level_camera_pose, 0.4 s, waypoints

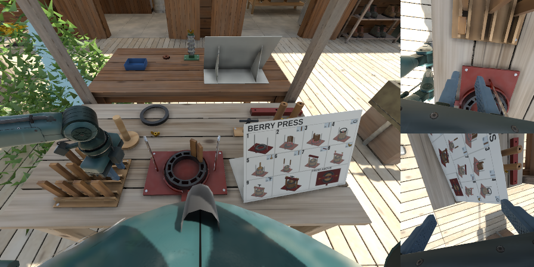R 459 237 230, -1 94 35, -7 -35 93, 110. L -253 459 250, 0 100 1, 11 -1 99, 28. Base. Head 0 49. Camera 630, 0 75 66, 100 0 0
R615559307499594535493465593110 L437615312500600501511499599028 B500500500 E500500

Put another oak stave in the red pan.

L417616308500600500499500600028
